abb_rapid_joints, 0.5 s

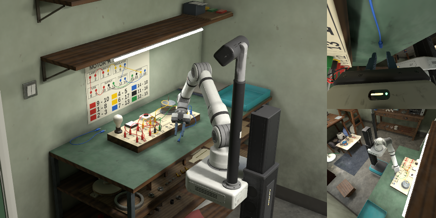R joints 34 51 90 20 80 18, 483 -199 48, -32 62 -72, -89 -45 0, 29. Torso joints 522. Base. Camera -1007 1899 1337, 56 -73 -40, -79 -61 1
MoveAbsJ [34.4,51.3,89.8,19.7,79.8,18.1], vmax, fine, tool0;
g_MoveTo 28.5;
Set_torso [521.9];
Set_base [0.0,0.0,0.0];

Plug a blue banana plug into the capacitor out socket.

MoveAbsJ [34.5,53.1,89.7,20.0,77.6,17.7], vmax, fine, tool0;
